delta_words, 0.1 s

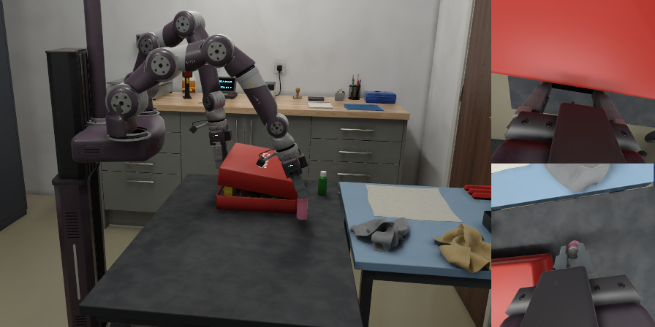R 180 482 1357, 37 93 -2, -7 1 -100, 20. L -79 469 1649, 13 99 -1, -13 0 -99, 80. Base. Camera 586, 0 28 96, 100 -1 0

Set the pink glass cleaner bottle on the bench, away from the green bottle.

R left 12 down 15 near 7 cw 1 close 3 L right 1 tipaway 0 close 6 B500500500
